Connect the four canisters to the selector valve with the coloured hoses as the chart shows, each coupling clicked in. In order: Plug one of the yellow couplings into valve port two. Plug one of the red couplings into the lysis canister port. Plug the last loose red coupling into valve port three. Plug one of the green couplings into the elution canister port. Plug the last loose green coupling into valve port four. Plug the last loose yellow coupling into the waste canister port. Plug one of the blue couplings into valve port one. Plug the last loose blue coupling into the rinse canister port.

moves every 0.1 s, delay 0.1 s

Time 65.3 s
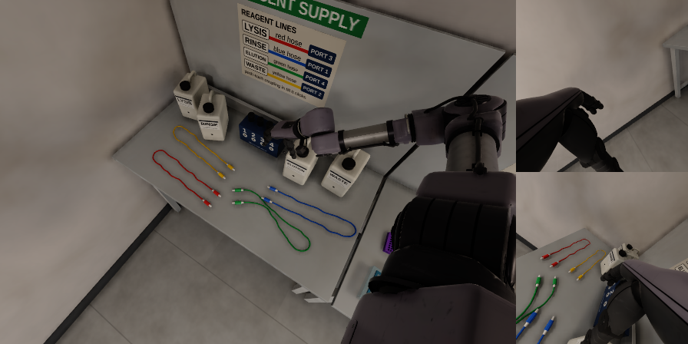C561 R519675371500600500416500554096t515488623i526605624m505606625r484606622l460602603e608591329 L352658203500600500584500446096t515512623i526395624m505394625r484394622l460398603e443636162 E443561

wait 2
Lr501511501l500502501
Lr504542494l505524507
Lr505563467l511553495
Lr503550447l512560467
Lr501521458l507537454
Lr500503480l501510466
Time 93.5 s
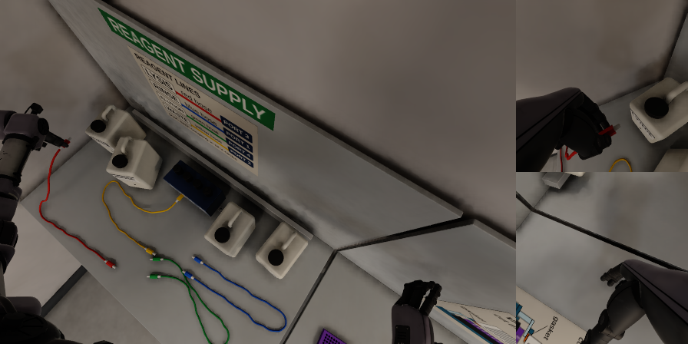C568 R594646226593533513483509598096t515488623i526605624m505606625r484606622l460602603e533615120 L333675348529596503586475455008t515466624i521442625m505442625r488457556l472460551e372610260 E518568

hold
L500500500
hold
hold
R500503500 L500503500
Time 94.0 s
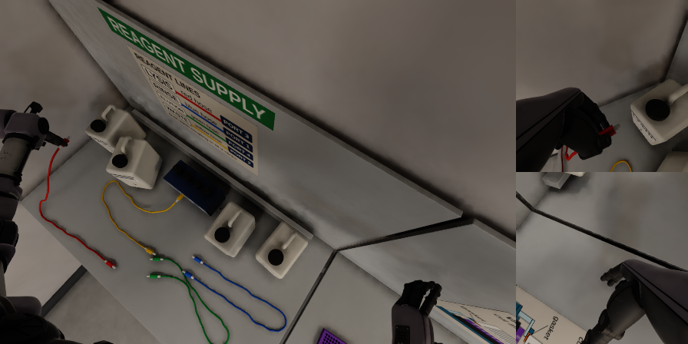C568 R594646226593533513483509598096t515488623i526605624m505606625r484606622l460602603e533615120 L333675349529596503586475455008t515466624i521442625m505442625r488457556l472460551e373610260 E518568

R500508500e500508500 L500508500e499508499
R500513500e499515500 L500514500e498514498
R500517500e499519500 L500518500e499518499
R500522500e502520500 L500521500t506465482i498520490m500517491e501521500
R500526500e504521499 L500526500e503524501
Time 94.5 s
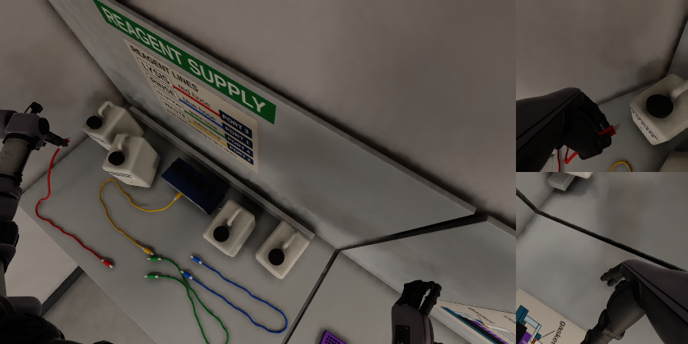C568 R594646226593533513483509598096t515488623i526605624m505606625r484606622l460602603e533615120 L333676349529596503586475455008t515466624i521443625m505443625r488457556l472460551e373610260 E518568

R500525500e503521499 L500526500e502524501
R500522500e502520500 L500523500e501522500
R500522500e501520500 L499521500e500521500
R500520500e500520500 L500519500e499520499
R500520500e500520500 L500519500e499520499
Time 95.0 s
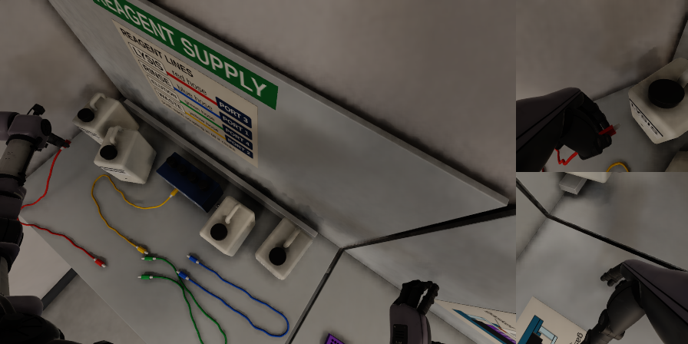C568 R594648226593533513483509598096t515488623i526605624m505606625r484606622l460602603e534615120 L333677349529596503586475455008t515466623i521442625m505442625r488457556l472460551e374611261 E518568

R500521500e500520500 L500520500e500521500
R500519500e500519500 L500519500e500519499
R500519500e500519500 L500519500e500520500
R500520500e500520500 L499520500e500521500
R500520500e500520500 L500520500e500520500
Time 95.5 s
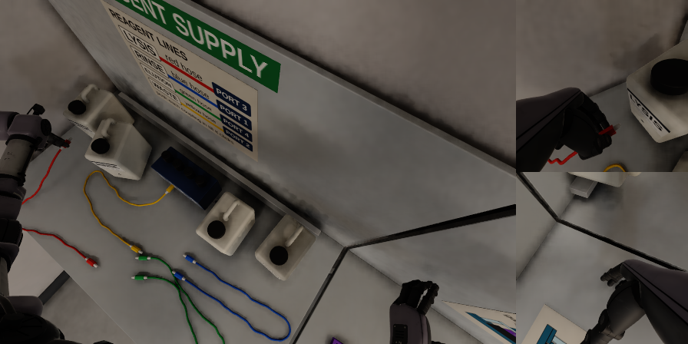C568 R594648226593533513483509598096t515488623i526605624m505606625r484606622l460602603e534615120 L333677349529596503586475455008t515466623i521442625m505442625r488457556l472460551e374611261 E518568

R500520500e500520500 L500520501e500520499
R500520500e500520500 L500520501e500520499
R500520500e499520500 L500520500e499520499
R500519500e499519500 L500519500e499519499
R500520500e500520500 L500520500e500520499
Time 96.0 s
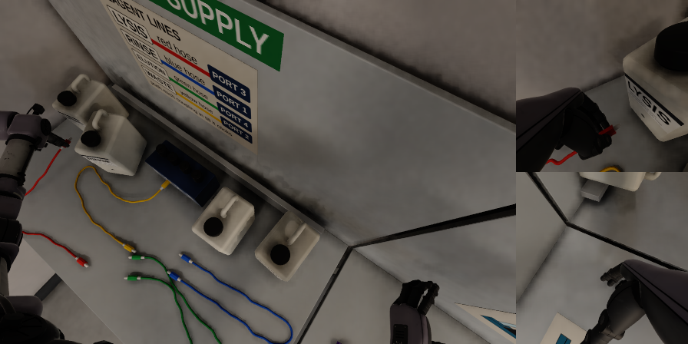C568 R594648226593533513483509598096t515488623i526605624m505606625r484606622l460602603e534615120 L333677349529596503586475455008t515466623i521442625m505442625r488457556l472460551e374611261 E518568

R500518500e499520500 L500518500e498519499
R500514500e496520500 L500514500e496517497
R500508500e496513500 L499508500e496510497
R500504500
R500501500
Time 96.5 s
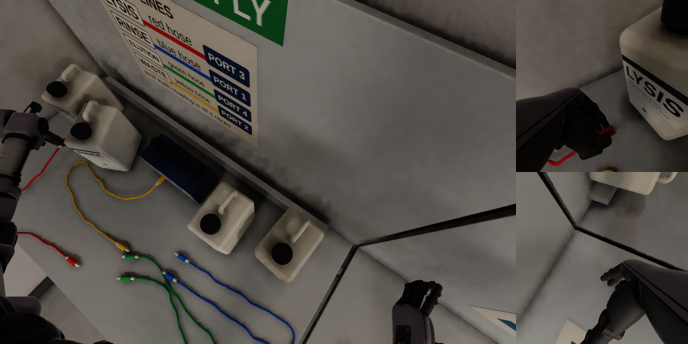C568 R594645226593533513483509598096t515488623i526605624m505606625r484606622l460602603e533615120 L333675349529596503586475455008t515466623i521442625m505442625r488457556l472460551e372610260 E518568

hold
hold
L501501501
L505501509501498500500
L509501517501496501500
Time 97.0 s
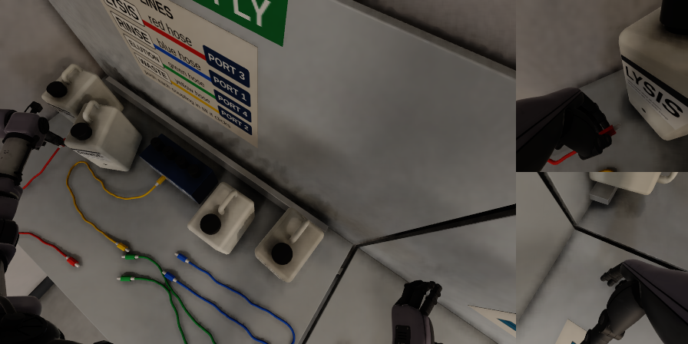C568 R594646226593533513483509598096t515488623i526605624m505606625r484606622l460602603e533615120 L334675350529596504586476456008t515466623i521442625m505442625r488457556l472460551e374611262 E518568

L512500521500496501500
L512500521500497500500
L508500515
L504501509
L503501506
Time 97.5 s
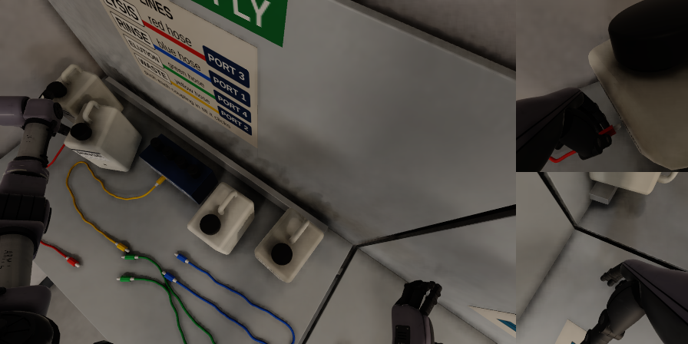C568 R594646226593533513483509598096t515488623i526605624m505606625r484606622l460602603e533615120 L338675359529596506588476459008t515466623i521442625m505442625r488457556l472460551e384613273 E518568

L503500505
L502499505
L502500505
hold
L502500503
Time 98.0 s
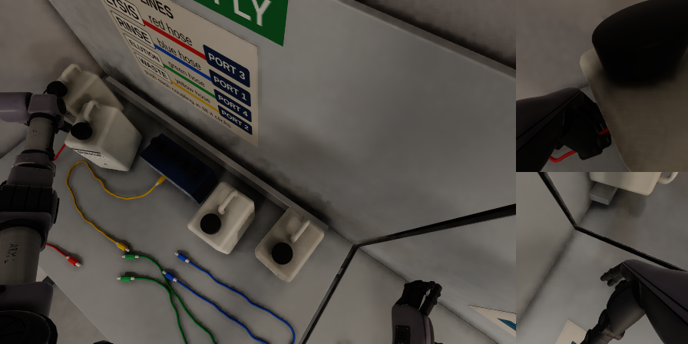C568 R594646226593533513483509598096t515488623i526605624m505606625r484606622l460602603e533615120 L339675361529596505588476460008t514466623i521443625m505442625r488457556l472460551e387613276 E518568

L502500502
L502500502500500500500
hold
hold
L502500503t507465483i498521490
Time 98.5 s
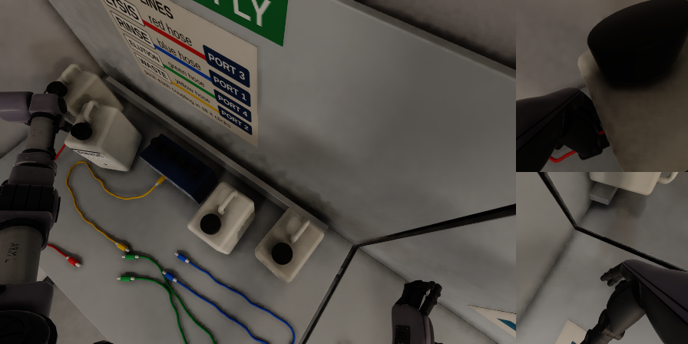C568 R594646226593533513483509598096t515488623i526605624m505606625r484606622l460602603e533615120 L339675361528596505588476460008t515466623i521442625m505442625r488457556l472460551e387613277 E518568

L503500504
L504499506
L505499508
L506499509
L507499510
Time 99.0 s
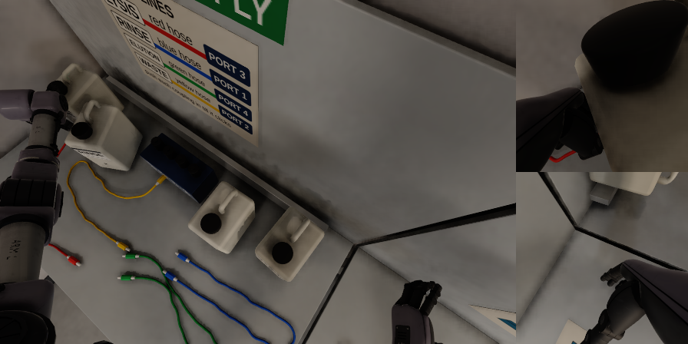C568 R594646225593533513483509598096t515488623i526605624m505606625r484606622l460602603e533615120 L340675363528596504588476460008t514466624i521443625m505442625r488457556l472460551e389611280 E518568

L507499510
L507499509
hold
hold
L503500503
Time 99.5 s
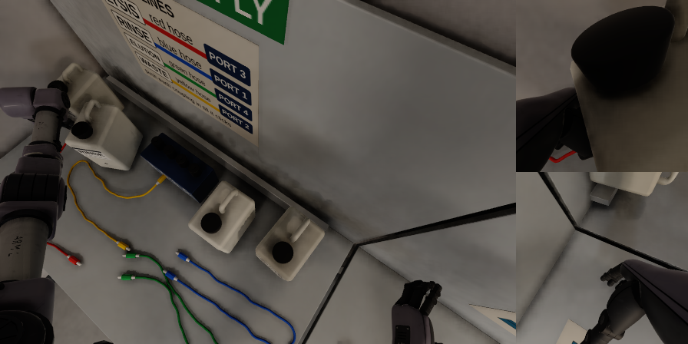C568 R594646225593533513483509598096t515488623i526605624m505606625r484606622l460602603e533615120 L341675364528596504589476460008t514466623i521443625m505442625r488457556l472460551e391611282 E518568

L500501499
L499501497
L499501497
L499501498
hold
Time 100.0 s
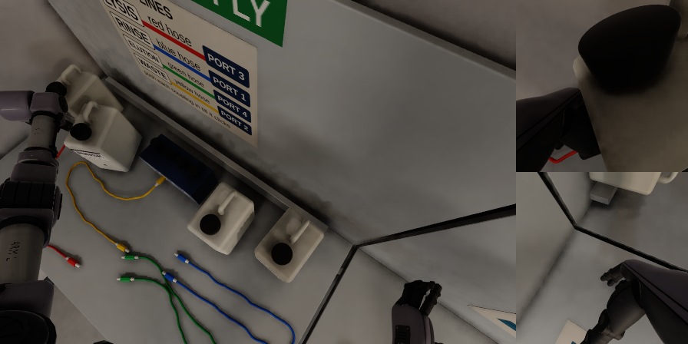C568 R594646226593533513483509598096t515488623i526605624m505606625r484606622l460602603e533615120 L340675363528596505588476459008t516466624i521443625m505443625r488457556l472460551e388612278 E518568

hold
L500501499t503481493i499511496m500509496
L501501500t499500500i500501500m500501500
Lt500501500i500499500m500499500
L501501500
Lt500500499i500499499m500499499
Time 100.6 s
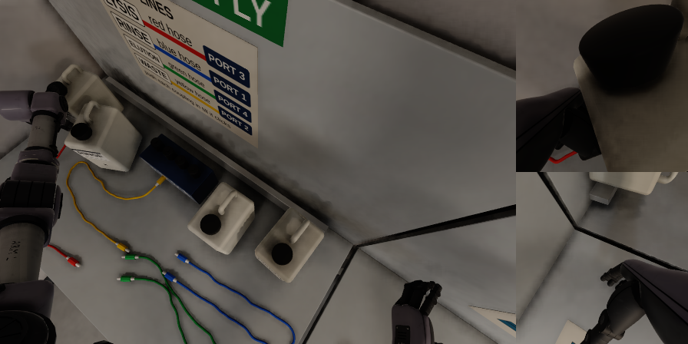C568 R594646226593533513483509598096t515488623i526605624m505606625r484606622l460602603e533615120 L340675363528596505588476460013t516468624i522441625m505441625r488457556l472460551e389612278 E518568

Li500499500
Lt500504500i500495500m500495500
L500500500t500506500i501493500m500493500r500502505l500501504
L499498499t500504501i500495500r500501505
L497492496t500501500m500498500r500501505l500501504
L496484492r500501505l500501504
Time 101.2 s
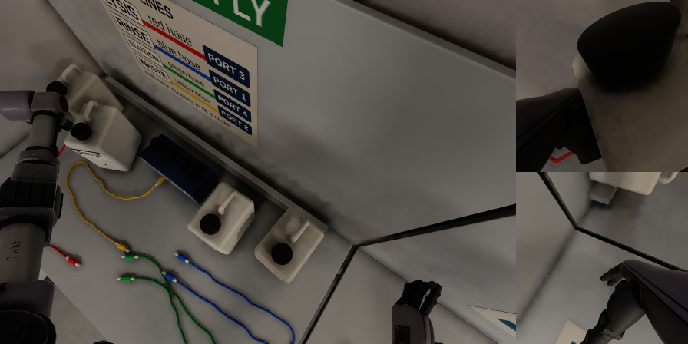C568 R594646226593533513483509598096t515488623i526605624m505606625r484606622l460602603e533615120 L340675362529596505588476460025t515473624i522434625m505434625r488458560l473461554e387612277 E518568

L498471496t500499500r500501505l500501504
L501462503r500501504
L503471507l500501502
L503488505
hold
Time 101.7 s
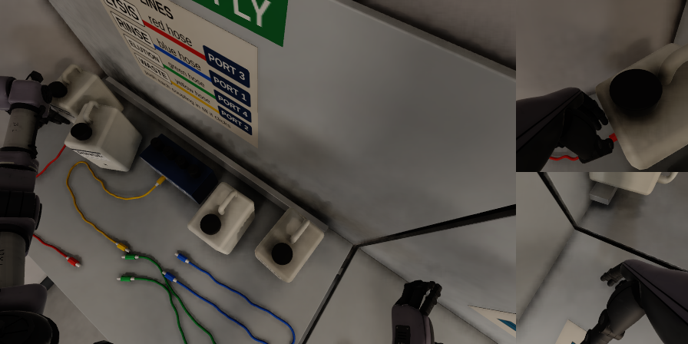C568 R594646226593533513483509598096t515488623i526605624m505606625r484606622l460602603e533615120 L340661363528596505588476460023t515472624i522434625m505434625r489460566l473462559e381609273 E518568

hold
hold
L500500501
hold
L500500500
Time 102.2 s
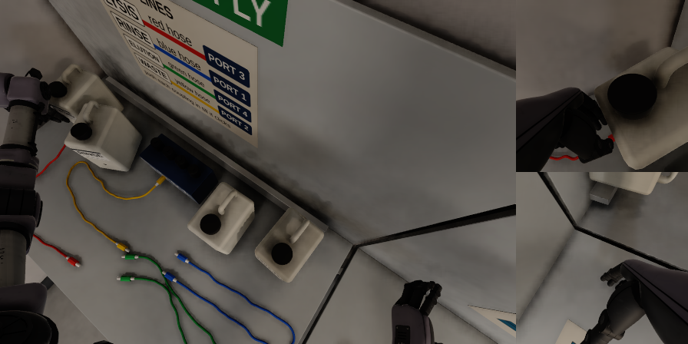C568 R594646226593533513483509598096t515488623i526605624m505606625r484606622l460602603e533615120 L340660363528596505588476460023t515472624i522434625m505434625r489460566l473463559e382609274 E518568

B499500501
B493501506
B482504514
B468506524
B457507533
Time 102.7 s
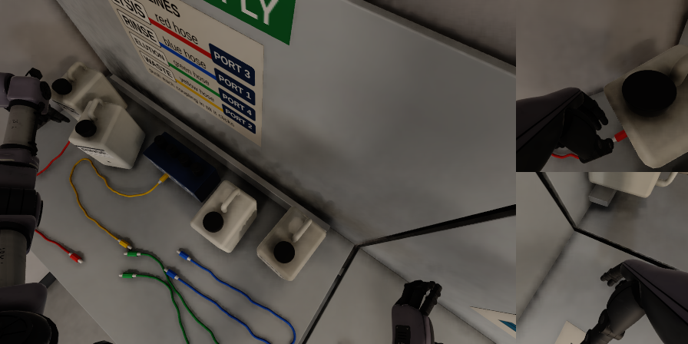C568 R594646226593533513483509598096t515488623i526605624m505606625r484606622l460602603e532615118 L340660363528596505588476460023t515472624i522434625m505434625r489460566l473463559e380609270 E518568

B448509541
B443510545
B440510547
B440509546
B445508543
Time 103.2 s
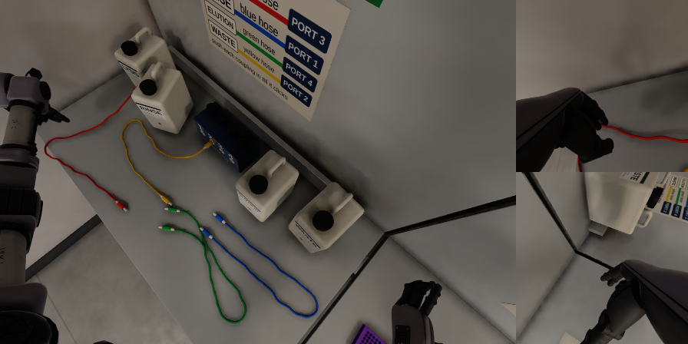C568 R594646226593533513483509598096t515488623i526605624m505606625r484606622l460602603e532615118 L340660363528596505588476460023t515472624i522434625m505434625r489460566l473463559e379609269 E518568

B452508538
B460507531
B471505523
B485503513
hold
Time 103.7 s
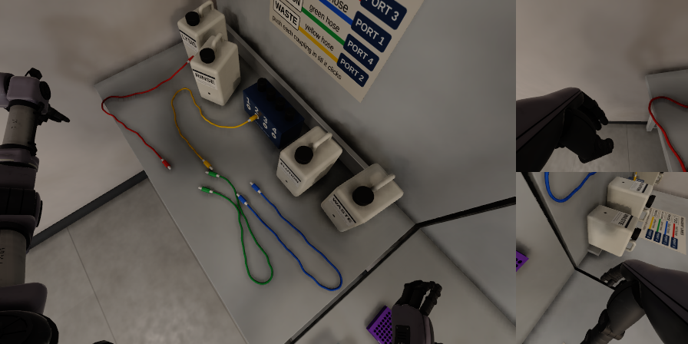C568 R594646225593533513483510598096t515488623i526605624m505606625r484606622l460602603e533615120 L340660362528596505588476460023t515472624i522434625m505434625r489460566l473463559e381609273 E518568

hold
hold
hold
hold
hold
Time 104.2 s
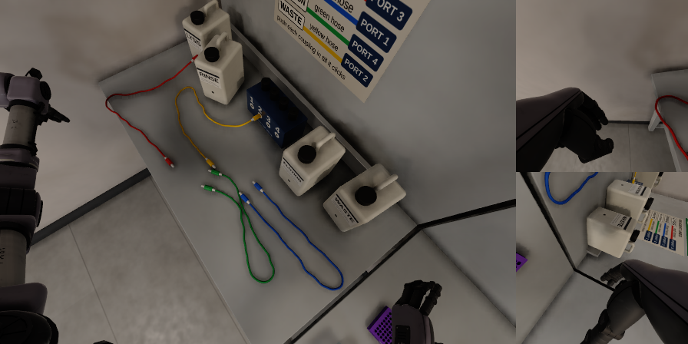C568 R594646226593533513483509598096t515488623i526605624m505606625r484606622l460602603e533615120 L340660363528596505588476460023t515472624i522434625m505434625r489460566l473463559e382609274 E518568

L506500500501508501500
L513501498501518503500
L523503494502525504500
L534504492503530503500
L541504489504533503500
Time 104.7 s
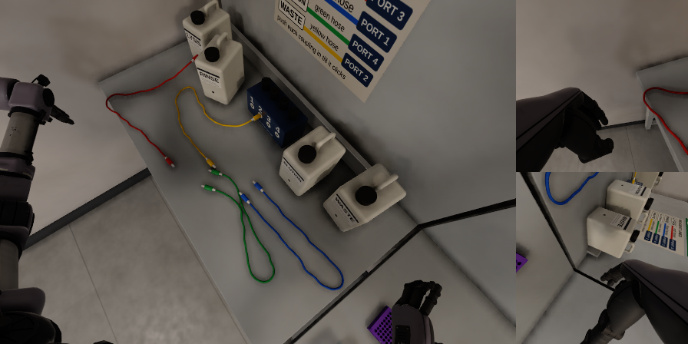C568 R594646226593533513483509598096t515488623i526605624m505606625r484606622l460602603e533615120 L348661361524597500574481435023t515472624i522434625m505434625r489460566l473463559e374610263 E518568

L545505489504534502500
L548506488504533501500
L548506487505532501500
L548506487505532500500
L548506487505531500500
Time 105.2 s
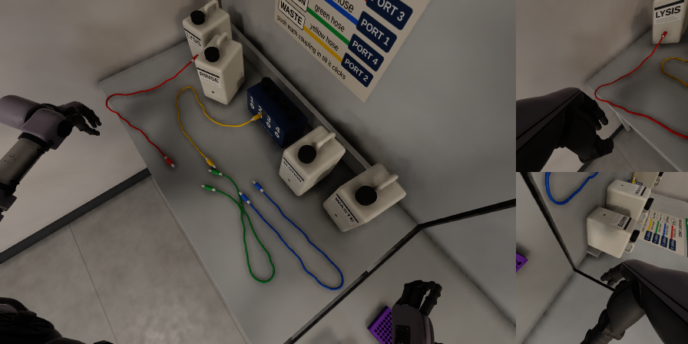C568 R594646226593533513483509598096t515488623i526605624m505606625r484606622l460602603e533615120 L373665354517598494522491403023t515472624i522434625m505434625r489460566l473463559e364603251 E518568

L549506487505531499500
L547507487504531498500
L545507488504530498500
L545507488505530498500
L542509488504528497500
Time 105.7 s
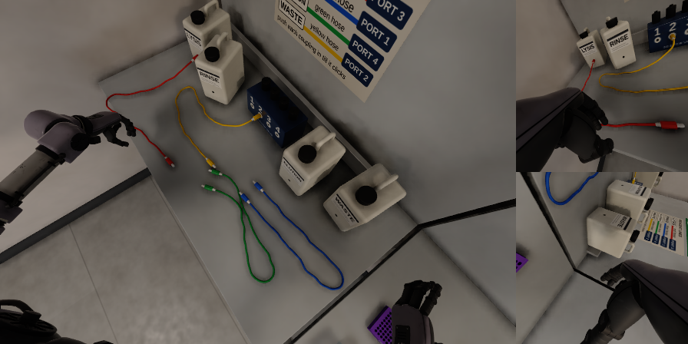C568 R594646226593533513483509598096t515488623i526605624m505606625r484606622l460602603e533615120 L399668347514599494464499407023t515472624i522434625m505434625r489460566l473463559e366608248 E518568

L540510489504528497500
L535510490503525497500
L525510492502519498500
L515508495501512498500
L508506497
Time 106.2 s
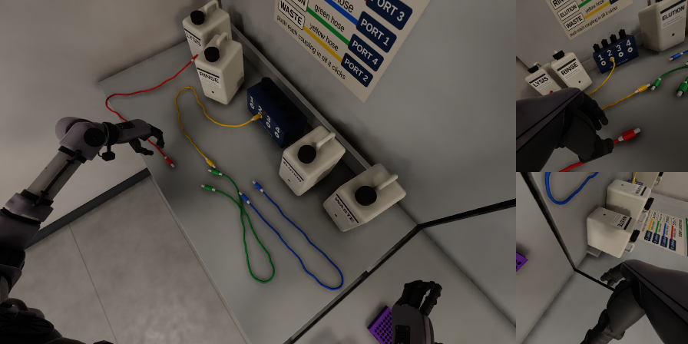C568 R594646226593533513483509598096t515488623i526605624m505606625r484606622l460602603e533615120 L417674341515599493427507432023t515472624i522434625m505434625r489460566l473463559e375619250 E518568

L502504499
hold
L500500500500500500500
hold
hold
hold
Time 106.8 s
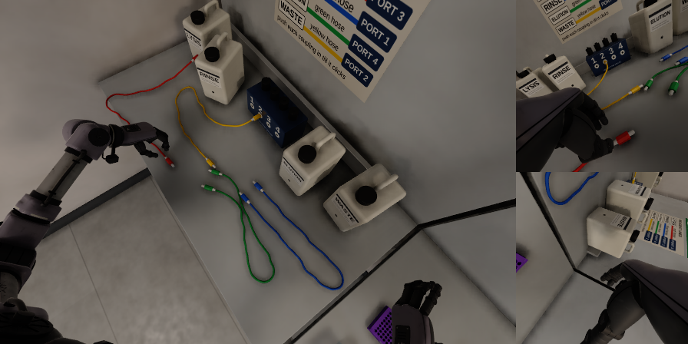C568 R594646226593533513483509598096t515488623i526605624m505606625r484606622l460602603e533615120 L418675341516598493426507433023t515472624i522434625m505434625r489460566l473463559e376620250 E518568

L500500501
hold
L500500501
hold
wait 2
L504506496
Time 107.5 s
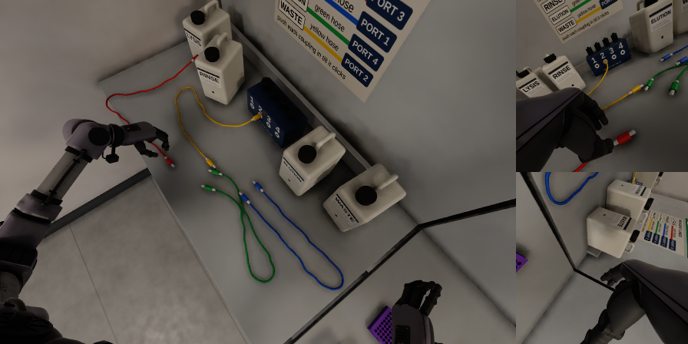C568 R594646226593533513483509598096t515488623i526605624m505606625r484606622l460602603e533615120 L418675341516598493426507433023t515472624i522434625m505434625r489460566l473463559e376620251 E518568

L508513492500499500500
L508517491
L505516494
L502514497
L501513499
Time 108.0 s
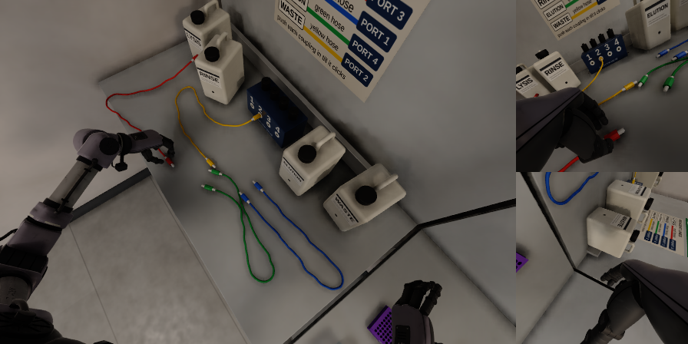C568 R594646226593533513483509598096t515488623i526605624m505606625r484606622l460602603e533615120 L421683338516598493427507432023t515472624i522434625m505434625r489460566l473463559e380625247 E518568

L501511500
L501507500
hold
L499501500
hold
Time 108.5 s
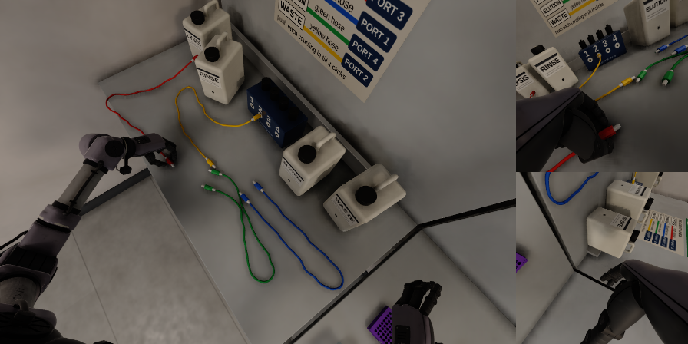C568 R594646226593533513483509598096t515488623i526605624m505606625r484606622l460602603e533615120 L421687337516598493427507432023t515472624i522434625m505434625r489460566l473463559e382628247 E518568

hold
Li500501500m500501500
Lt500496500i500504500m500504500
Li500504500
Li500505500m500504500
Lt500497500i500505500m500504500
Lt499497500i500505500m500504500
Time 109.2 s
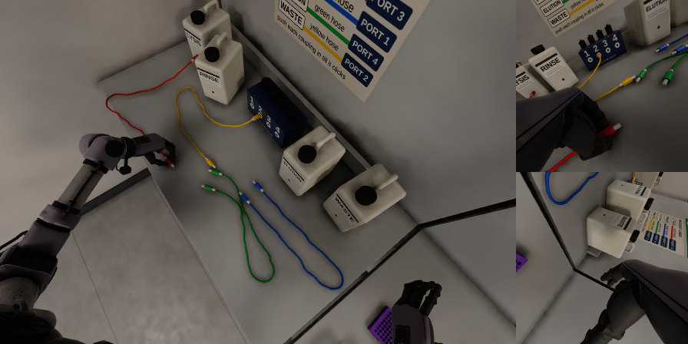C568 R594646226593533513483509598096t515488623i526605624m505606625r484606622l460602603e533615120 L421687337516598493427507432014t516468624i522440625m505439625r489460566l473463559e382628247 E518568

Li500505500m500504500
Lt500495499i500503499m500502499
Lt502480493i499510496m500508496r500500498l500499498
Lt504467485i499516493m500514492r500500497l500500497
Lt505464482i499518492m500516491
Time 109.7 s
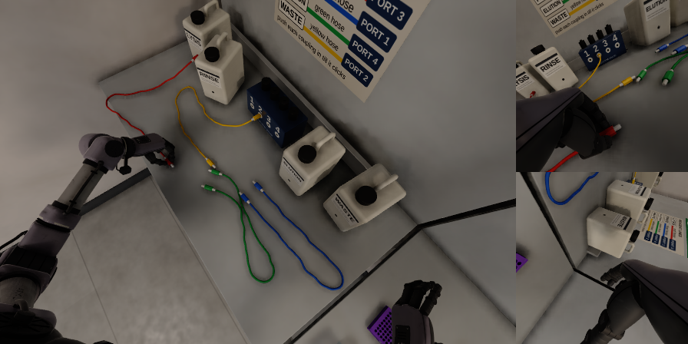C568 R594646226593533513483509598096t515488623i526605624m505606625r484606622l460602603e533615120 L421687337516598493427507432009t515466624i521442625m505442625r489460564l473462558e382628247 E518568

Lt505464482i498520491m500518491r500500497l500500498
L500501500r500500497l500500498
Ll500500498
Lt506465482m500518490r500500497l500500498
hold
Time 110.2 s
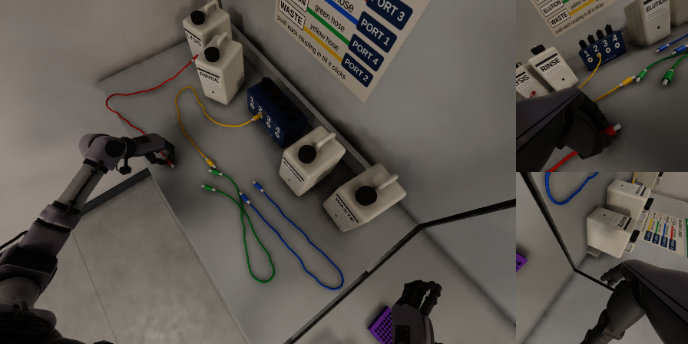C568 R594646226593533513483509598096t515488623i526605624m505606625r484606622l460602603e533615120 L421687337516598493427507432008t515465623i521442625m505442625r489460560l473463554e382628247 E518568

Lr500499497l500499498
L501499500500499501500
L504488503500498501500
L509476507499495500500r500499499l500499498
L516473514497486501500
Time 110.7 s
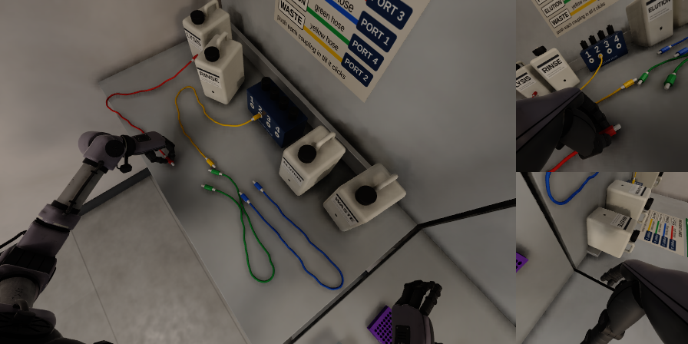C568 R594646226593533513483509598096t515488623i526605624m505606625r484606622l460602603e533615120 L423681339515599493429506429008t515465623i521442625m505442625r488459557l473461552e381627248 E518568

L524478519495477502500
L530484522494472502500
L531488524493470502500
L530492525493469501500
L529494524493468500500
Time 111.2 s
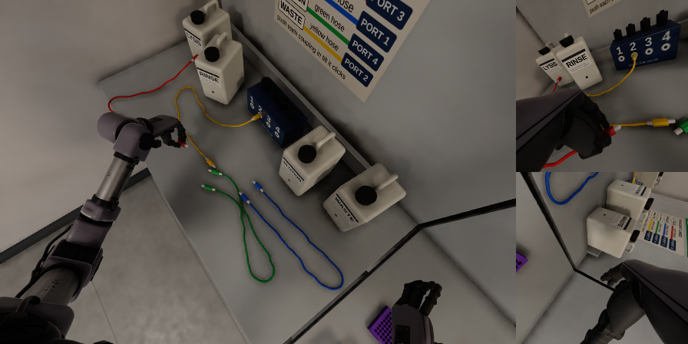C568 R594646226593533513483509598096t515488623i526605624m505606625r484606622l460602603e533615120 L437673351518598490473495404008t515465623i521443625m505442625r488458556l472461551e406640254 E518568

L526496519493471500500
L520497514495477500500
L512498510497485500500
L506500504498493500500
hold
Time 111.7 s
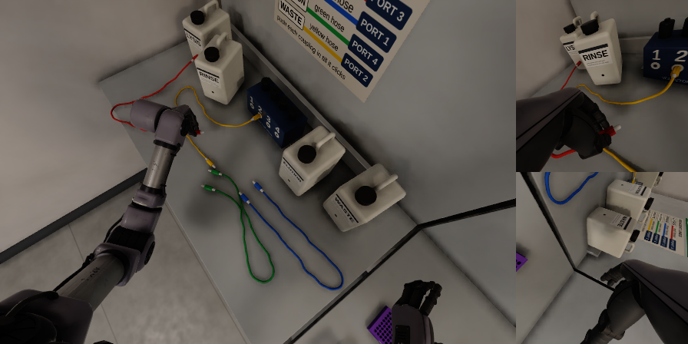C568 R594646226593533513483509598096t515488623i526605624m505606625r484606622l460602603e533615120 L447671358523597489510486401008t515465623i521443625m505442625r488458556l472461551e426643261 E518568

L501501500
L500501500500500501500
hold
hold
B500499500
B495492500
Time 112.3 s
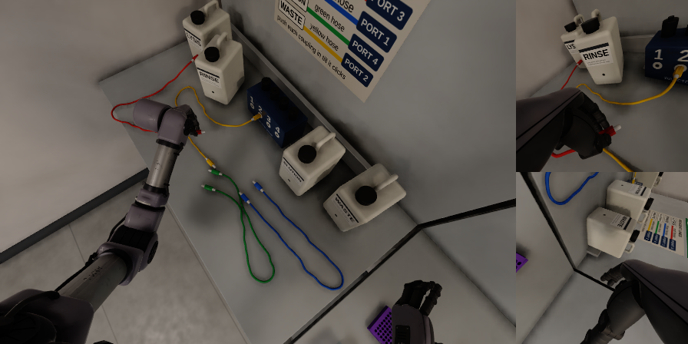C568 R594646226593533513483509598096t515488623i526605624m505606625r484606622l460602603e533615120 L447671358522597489510486402008t515465623i521443625m505442625r488458556l472461551e427643261 E518568

L501500500 B486480499
B478470499
Lt506466483m500519489r500499499l500499500 B475467499
B479473500
B489485500
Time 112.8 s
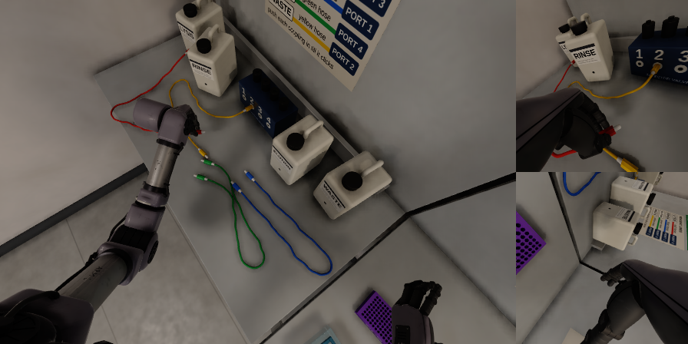C568 R594646225593533513483510598096t515488623i526605624m505606625r484606622l460602603e534615119 L447672357522597488510486402008t515465623i521443625m505442625r488457556l472460551e428643260 E518568

hold
hold
hold
hold
hold
